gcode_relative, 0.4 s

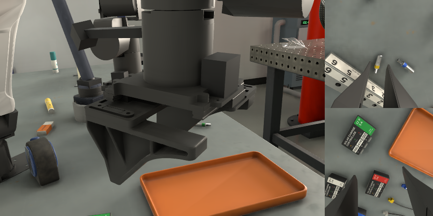R 399 -297 986, -6 2 -100, 0 100 2, 75. L 171 -9 898, 5 -3 -100, 97 25 4, 26. Camera 577 -509 1132, -54 78 -33, 83 55 -5

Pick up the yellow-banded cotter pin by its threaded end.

T1 G91 G1 X0.0 Y0.1 Z0.0 A0.0 B0.0 C0.1 S75.0
T2 G91 G1 X0.2 Y-1.3 Z-20.8 A1.4 B1.2 C-1.2 S26.2
